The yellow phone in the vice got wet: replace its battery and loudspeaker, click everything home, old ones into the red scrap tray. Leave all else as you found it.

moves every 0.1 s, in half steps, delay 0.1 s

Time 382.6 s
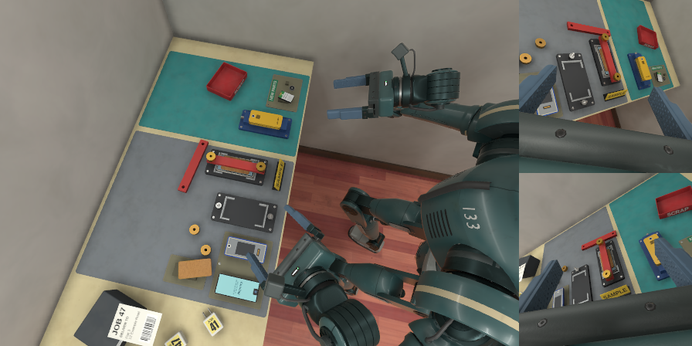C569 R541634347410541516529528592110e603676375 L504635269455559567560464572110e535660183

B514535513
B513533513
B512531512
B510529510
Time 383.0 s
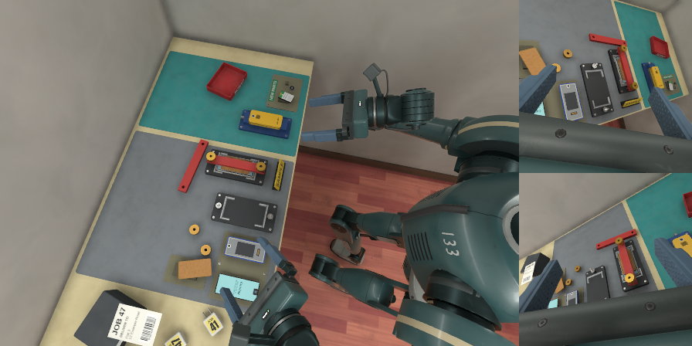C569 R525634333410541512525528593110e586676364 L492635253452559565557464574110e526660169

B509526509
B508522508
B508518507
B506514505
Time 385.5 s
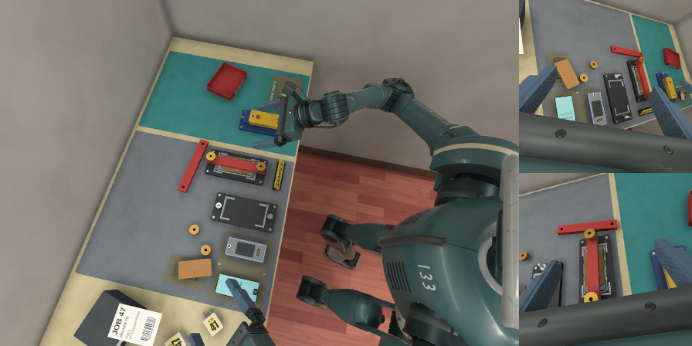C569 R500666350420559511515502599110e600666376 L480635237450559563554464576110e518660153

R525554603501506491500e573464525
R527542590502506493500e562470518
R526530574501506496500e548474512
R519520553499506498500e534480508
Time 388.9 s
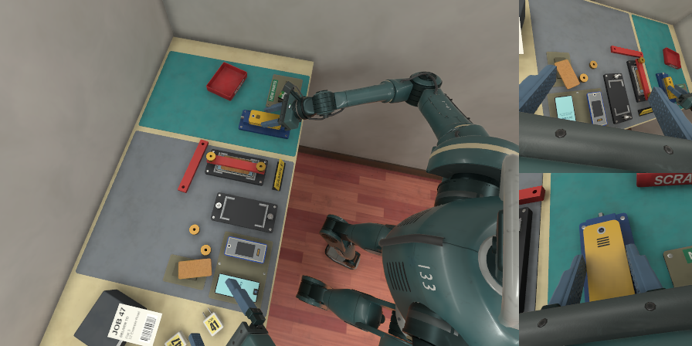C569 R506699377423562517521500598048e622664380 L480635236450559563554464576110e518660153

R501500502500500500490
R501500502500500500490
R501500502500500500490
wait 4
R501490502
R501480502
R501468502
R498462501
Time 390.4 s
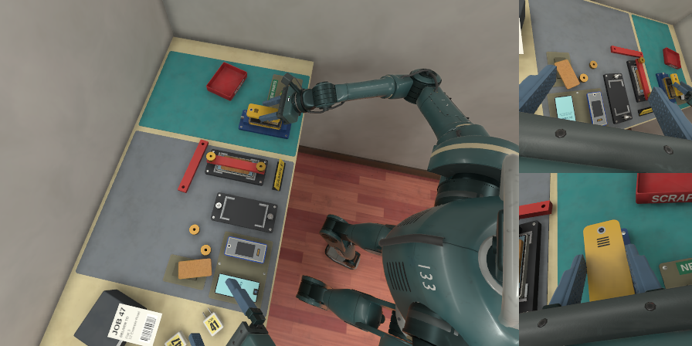C569 R504690378423562517521500598047e619662381 L480635237450559563554464576110e518660153

R395504521
R394508522
R394506522
R393506520
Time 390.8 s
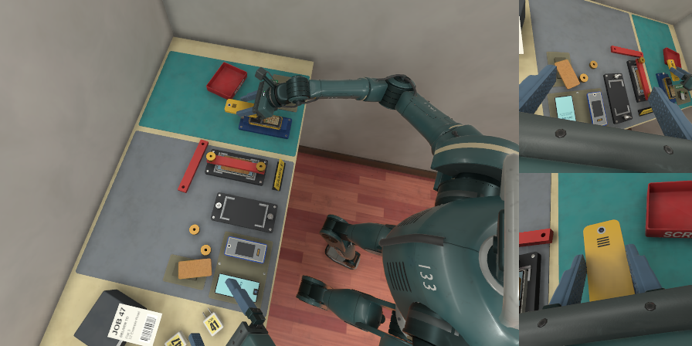C569 R484690383424562517521500598047e599665376 L480635237450559563554465576110e518660153

R394506522
R397512521502500499500
R421530517
R451548510
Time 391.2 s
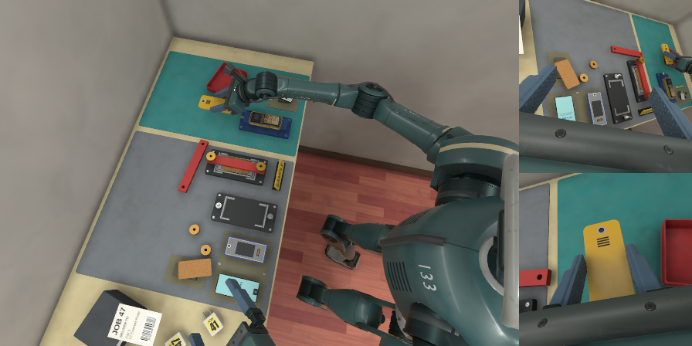C569 R462692387424562517521500598047e577662366 L480635237450559563554465576110e518660153

R477560506
R490562503
R499550503
R500534500
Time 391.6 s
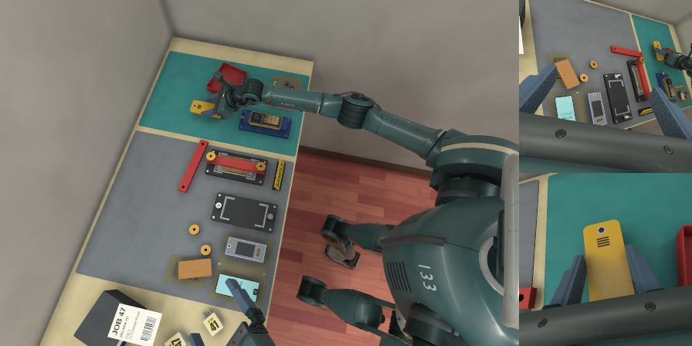C569 R455703389424562517522499598047e568663358 L480635237450559563554464576110e518660153

R502520499
R499514498
R500508500
hold
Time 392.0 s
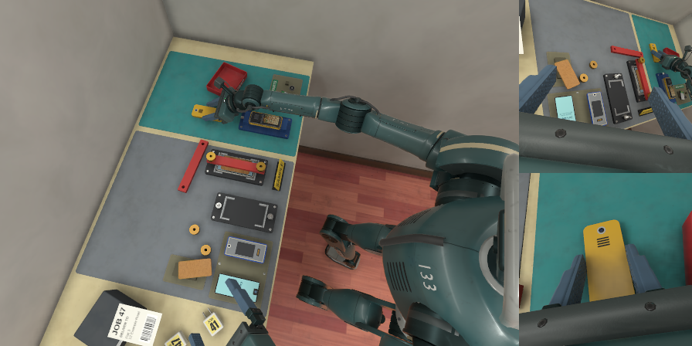C569 R455708389424562517522499598047e568665356 L480635236450559563554464576110e518660153

hold
R501506502500500500512
hold
R500504500
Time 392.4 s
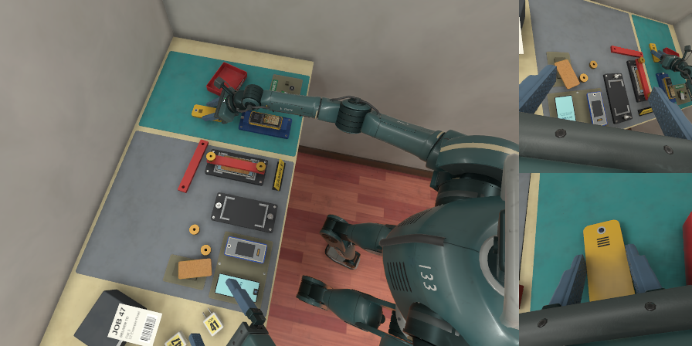C569 R455708389424562517522500598051e568665356 L481635236450559563554464576110e518660153

hold
R499498496
R499486496
R499464498
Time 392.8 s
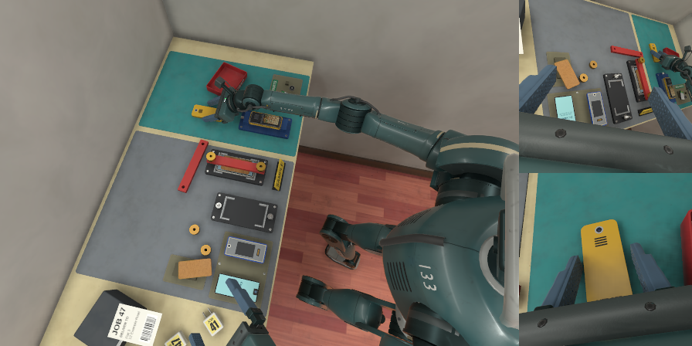C569 R455708389423562517522500598059e568665356 L480635237450559563554464576110e518660153

R503440501
R516430497
R542436493
R569458486499500498496
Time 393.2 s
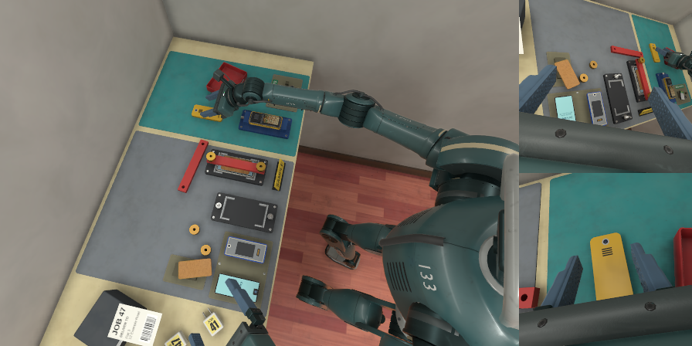C569 R456698388423562517522500598059e571662361 L480635236450559563554464576110e518660153

R591482481
R600496478499500498496
R605502479
R605502479499500498497
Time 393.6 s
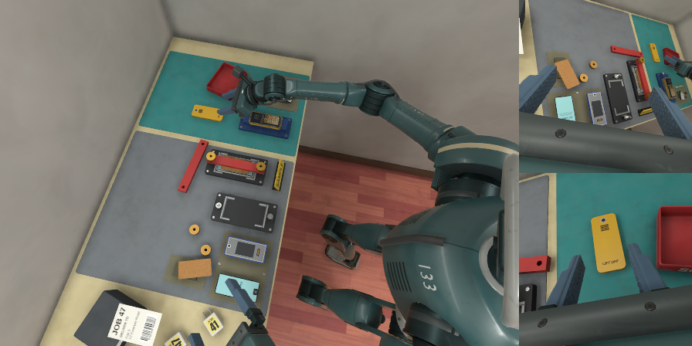C569 R473692385424563518522499598053e589664372 L480635237450559563554464576110e518660153

R605502479
R602502477497500499500
R602502477
R593504481499500496500
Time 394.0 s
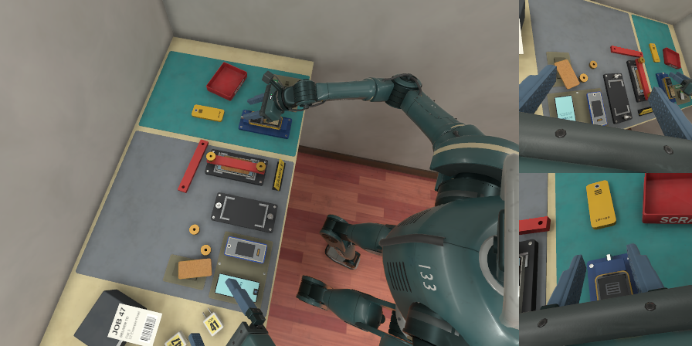C569 R495692380425563518522499598050e609664379 L480635237450559563554464576110e518660153

R575508484e569470513
R549510490
R524514496
R506512498
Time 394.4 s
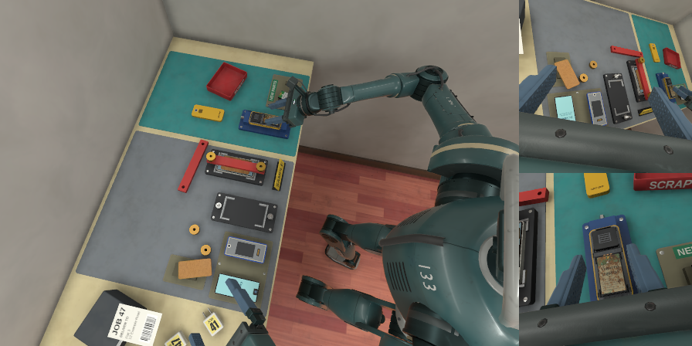C569 R510693376426565518522499598050e624659381 L480635237450559563554464576110e518660153

hold
R500502500
hold
hold
R500506500498498501492
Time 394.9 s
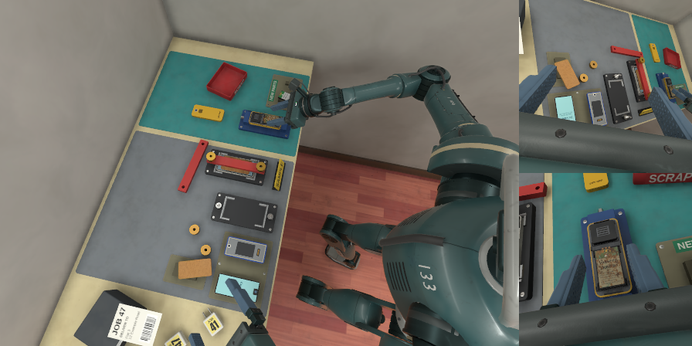C569 R511695376426565517522499598050e625659381 L480635237450559563554464576110e518660153

R500514500
R501522502
R500524500
R500520500
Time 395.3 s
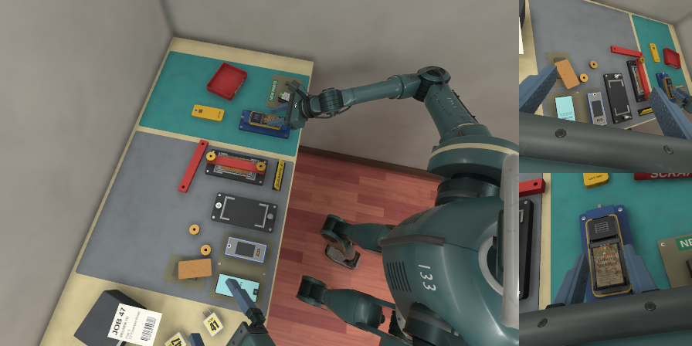C569 R511698376425565516521500598042e625660381 L480635237450559563554464576110e518660153

R500514500
R498506501
R498506501498500501460
R498506501498500501460
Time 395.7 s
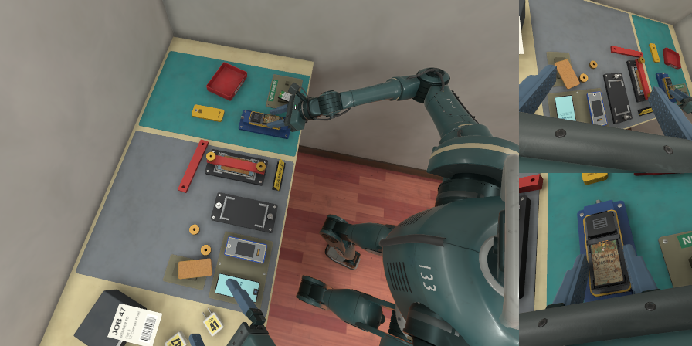C569 R511700376425564516521500598042e626661381 L481635236450559563554464576110e518660153

R499506498498500501461
R500506500499500498500
hold
hold
hold
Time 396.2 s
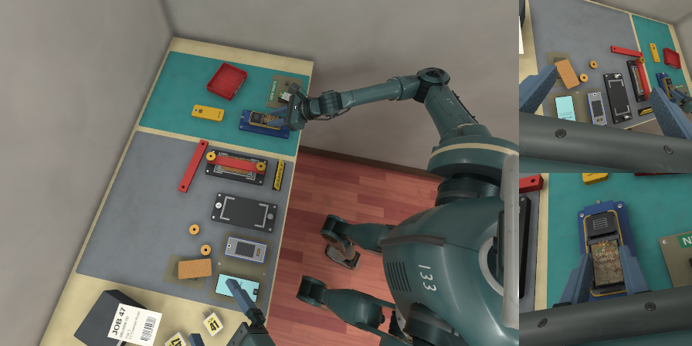C569 R511700376425564516521500598033e626661381 L481635236450559563554464576110e518660153

hold
R500496500
R500486500
R498474501
R497468503
